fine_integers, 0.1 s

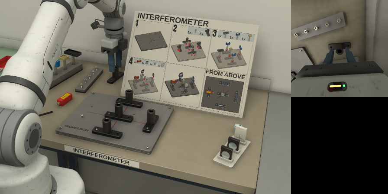R 740 0 52, 0 0 -100, 98 -22 0, 38. Base. Camera -489 -426 670, 84 21 -50, 25 -97 1
73962,-20,5235,-24511,-19649,12,3760,0,0,0

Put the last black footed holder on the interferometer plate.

73984,-18,4199,-24517,-19654,-5,3760,5,0,0
